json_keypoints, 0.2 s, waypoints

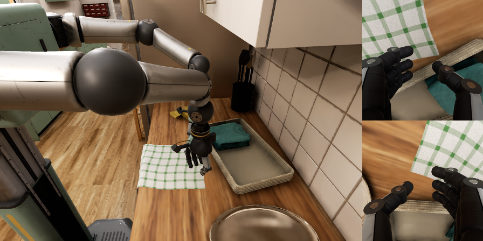R 582 -42 1003, 0 1 -100, -40 92 1, 29, tips 0 -24 145, 23 23 147, 0 23 147, -23 23 147. L 599 152 994, -1 0 -100, 42 91 -1, 30, tips 0 24 145, 23 -23 147, 0 -23 147, -23 -23 147. Base. Camera 524 -529 1524, 0 84 -55, 100 -3 -4
{"right": {"points": [582.6, -42.7, 1122.7, 591.8, -64.2, 1002.5, 572.2, -19.0, 1003.0], "thumb": [0.0, -24.3, 145.1], "index": [23.0, 22.7, 146.7], "middle": [0.0, 22.7, 146.7], "ring": [-23.0, 22.7, 146.7]}, "left": {"points": [599.5, 152.6, 1113.6, 609.3, 174.8, 993.5, 588.2, 129.7, 993.7], "thumb": [0.0, 24.4, 144.9], "index": [23.0, -23.0, 146.6], "middle": [0.0, -23.0, 146.6], "ring": [-23.0, -23.0, 146.6]}, "base": [0.0, 0.0, 0.000]}

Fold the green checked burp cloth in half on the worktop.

{"right": {"points": [582.6, -40.8, 1118.7, 589.4, -63.9, 998.6, 575.9, -15.9, 998.9], "thumb": [0.0, -24.0, 145.0], "index": [23.0, 23.2, 146.9], "middle": [0.0, 23.2, 146.9], "ring": [-23.0, 23.2, 146.9]}, "left": {"points": [600.3, 152.0, 1108.9, 607.1, 175.7, 988.9, 591.8, 128.2, 989.0], "thumb": [0.0, 24.9, 145.0], "index": [23.0, -23.1, 146.9], "middle": [0.0, -23.1, 146.9], "ring": [-23.0, -23.1, 146.9]}}
